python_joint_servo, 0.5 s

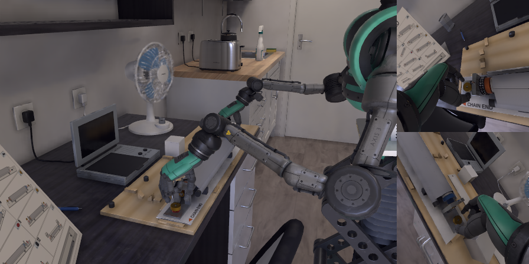R joints 23 45 -26 103 50 -61 -3, 509 -222 62, -1 -2 -100, 86 51 -2, 19, tips 15 23 124, 15 71 126, 6 43 74, -10 40 66, -21 39 59. L joints 14 32 -15 109 7 -83 48, 503 297 62, -2 0 -100, -88 -47 2, 20, tips 15 -22 124, 15 -72 125, 6 -43 74, -10 -40 66, -22 -39 59. Torso joints 265. Base. Camera 182 1004 511, 33 -89 -33, -94 -35 0
right.servo_j([0.406, 0.793, -0.460, 1.802, 0.866, -1.062, -0.051])
right.gripper.move(0.019)
right.move_thumb(0.015, 0.023, 0.124)
right.move_index(0.015, 0.071, 0.126)
right.move_middle(0.006, 0.043, 0.074)
right.move_ring(-0.010, 0.040, 0.066)
right.move_little(-0.021, 0.039, 0.059)
left.servo_j([0.249, 0.563, -0.253, 1.899, 0.125, -1.443, 0.841])
left.gripper.move(0.020)
left.move_thumb(0.015, -0.022, 0.124)
left.move_index(0.015, -0.072, 0.125)
left.move_middle(0.006, -0.043, 0.074)
left.move_ring(-0.010, -0.040, 0.066)
left.move_little(-0.022, -0.039, 0.059)
torso.move(0.265)
base.move(0.000, 0.000, 0.000)

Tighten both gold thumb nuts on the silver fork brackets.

right.servo_j([0.437, 0.813, -0.441, 1.847, 0.892, -1.123, -0.028])
right.move_thumb(0.014, 0.023, 0.124)
right.move_index(0.016, 0.071, 0.125)
right.move_middle(0.006, 0.044, 0.074)
right.move_ring(-0.010, 0.040, 0.065)
left.servo_j([0.250, 0.563, -0.254, 1.898, 0.126, -1.443, 0.839])
left.move_index(0.015, -0.071, 0.125)
left.move_middle(0.006, -0.044, 0.074)
left.move_ring(-0.010, -0.040, 0.065)
left.move_little(-0.021, -0.039, 0.059)
